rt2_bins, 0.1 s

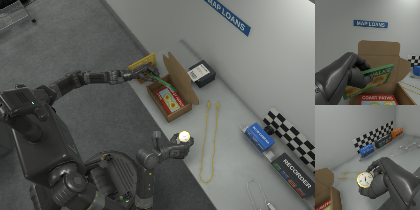R 531 -252 180, 61 50 -62, 64 -77 0, 30, tips 17 15 125, 18 75 126, 6 45 63, -10 42 56, -22 42 51. L 596 98 188, 55 -63 -55, -81 -26 -53, 5, tips 16 -35 124, 23 -56 126, 4 -54 125, -13 -51 122, -27 -52 109. Base. Camera 321 -563 1185, 17 46 -87, 85 -52 -10

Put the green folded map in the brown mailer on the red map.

0 128 128 128 128 128 128 215 128 128 128 128 128 128 128 128 128 128 128 128 128 128 128 135 120 126 132 127 114 255 128 128 128 128 128 128 128 128 128 128 128 128 128 128 128 128 128 128
